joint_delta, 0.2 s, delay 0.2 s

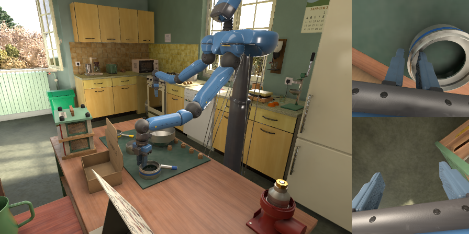R joints 51 50 50 0 -100 -51, 469 -698 954, 0 0 -100, 0 100 0, 94. L joints 22 37 52 3 -88 30, 615 418 835, 4 -3 -100, -78 62 -5, 23. Torso joints 702. Base. Camera 586 1398 1453, -15 -93 -34, -99 15 2

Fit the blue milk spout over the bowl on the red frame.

L500500500500500500477 B500500500
